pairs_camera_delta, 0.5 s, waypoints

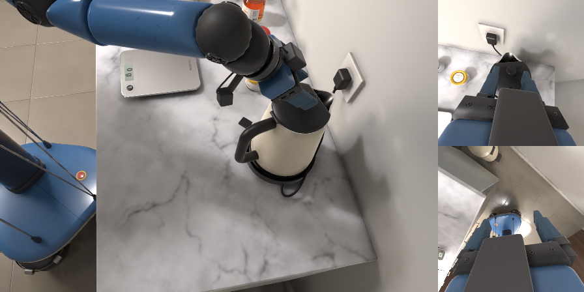R -323 329 385, -3 44 90, -57 73 -38, 94. L 156 -105 580, 67 21 71, 18 89 -43, 50. Camera 1645, 3 -44 -90

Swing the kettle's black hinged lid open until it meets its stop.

R: position x=+0 y=+0 z=+0 | L: position x=+20 y=+8 z=+24 rotation rx=-0.1 ry=+0.2 rz=+0.3 grip=-30
